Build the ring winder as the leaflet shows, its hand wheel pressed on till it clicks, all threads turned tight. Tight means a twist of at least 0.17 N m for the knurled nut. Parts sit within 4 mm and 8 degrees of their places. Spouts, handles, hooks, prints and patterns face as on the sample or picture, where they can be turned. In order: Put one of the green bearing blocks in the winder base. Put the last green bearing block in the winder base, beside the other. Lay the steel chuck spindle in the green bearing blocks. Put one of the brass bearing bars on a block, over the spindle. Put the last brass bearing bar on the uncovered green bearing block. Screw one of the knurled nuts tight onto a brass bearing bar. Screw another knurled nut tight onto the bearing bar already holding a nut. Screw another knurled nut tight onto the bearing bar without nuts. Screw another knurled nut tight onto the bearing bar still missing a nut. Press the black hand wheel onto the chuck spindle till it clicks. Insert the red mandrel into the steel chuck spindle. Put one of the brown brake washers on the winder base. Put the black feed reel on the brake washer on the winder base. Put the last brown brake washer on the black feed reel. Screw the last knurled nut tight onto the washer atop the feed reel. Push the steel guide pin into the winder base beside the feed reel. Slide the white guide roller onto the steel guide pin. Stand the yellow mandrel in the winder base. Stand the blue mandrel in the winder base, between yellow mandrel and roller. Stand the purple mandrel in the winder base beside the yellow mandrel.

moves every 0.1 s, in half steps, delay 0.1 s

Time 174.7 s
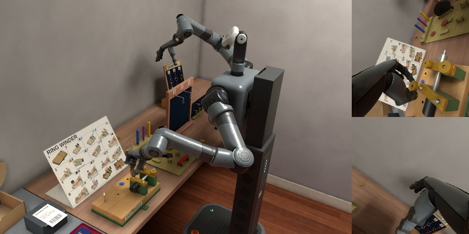C528 R493662719500600500414500551096t517487622i529606623m506607625r482607621e575646763 L462733555464593488551508414011t517473623i525436624m506455563r486458557e576705542

L498502499501500498500
L497504498
L497508498503500500500
L500510497
L501512498
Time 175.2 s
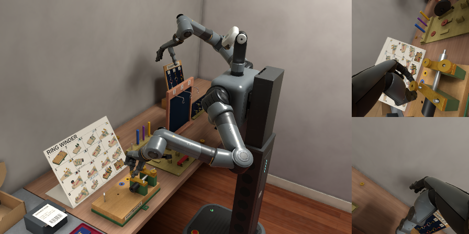C528 R493662719500600500414500551096t517487622i529606623m506607625r482607621e575646763 L461734554465593489551509414011t516473623i525436624m506455563r486458557e575706542

L502512501
L500510500
L500510500
L500510500
L500508500
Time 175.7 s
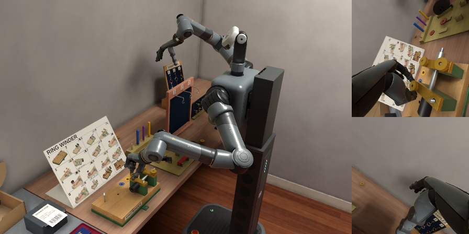C528 R493662719500600500414500551096t517487622i529606623m506607625r482607621e575646763 L462737554465593489551509414010t516472623i525436624m506455563r486458557e576707543

L500500500
hold
hold
L501500498
hold
hold
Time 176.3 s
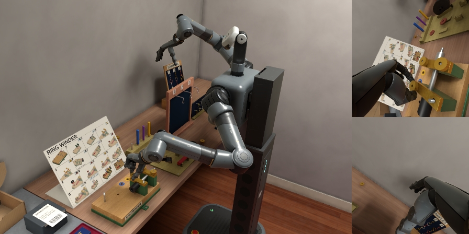C528 R493662719500600500414500551096t517487622i529606623m506607625r482607621e575646763 L462737554465593489551509414010t516472623i525436624m506455563r486458557e576707543

Lt503489497i499512496
Lt501496499i499504499
Lt500501500i500499500
Lt500501500i500499500
Lt500502500i500499500
Lt500502500i500499500
hold
L500500500504492495500
L500498500509482489500
L500498500510478487500
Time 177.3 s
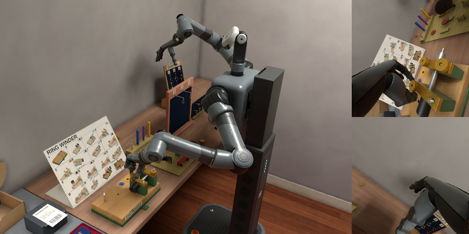C528 R493662719500600500414500551096t517487622i529606623m506607625r482607621e575646763 L462737554468594490555509417015t515475623i525432624m506455563r486458557e576707542

L499498502508476486500
L495498506509474485500
L488496509512472484500t500501500m500500501r500500501
L476496502513472483500t501501500m500501503r500501502
L466496494513472483500
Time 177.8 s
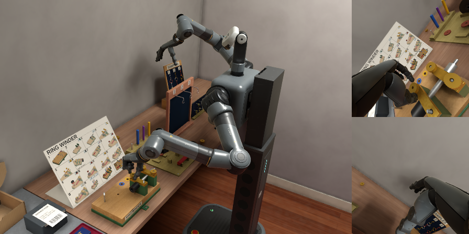C528 R493662718500600500414500551096t517487622i529606623m506607625r482607621e575646763 L461737555485599494575507434019t515479624i525432624m506455564r486458557e573706541

L461500498512470484500t501496500
L460502509512472484500t501494499
L476502527507482490500t502493499
L495500542t503493499
L520500536t505496500
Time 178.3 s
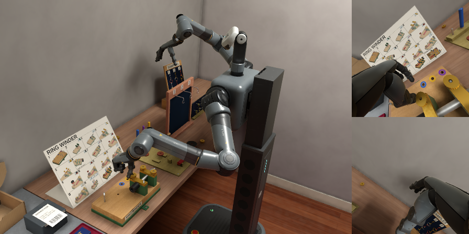C528 R493662718500600500414500551096t517487622i529606623m506607625r482607621e575646763 L453737557498600501588502452014t513475623i525432624m506456566r487458559e562706538

L540500521
L540500498t503503501
L533502477t501505501
L517502465t499508502
R498500496 L500502457t496510502
